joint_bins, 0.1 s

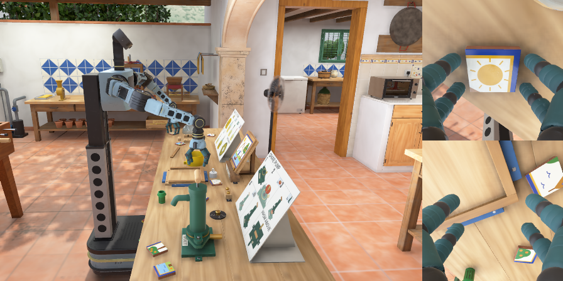R joints 77 59 -100 71 -89 68 -145, 515 -423 115, 0 0 -100, 92 -39 0, 68, tips 19 -42 131, 19 42 131, -19 42 131, -19 -42 131. L joints 75 80 -122 77 -80 44 -50, 344 555 20, -1 0 -100, 73 -68 0, 65, tips 19 40 131, 19 -40 131, -19 -40 131, -19 40 131. Torso joints 800. Base. Camera 457 -1999 706, 8 96 -29, 100 -8 1

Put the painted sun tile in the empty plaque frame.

128 128 128 128 128 128 128 155 128 128 128 128 128 128 128 128 128 128 128 128 128 128 128 128 128 128 128 147 128 128 128 128 128 128 128 128 128 128 128 128 128 128 128 128
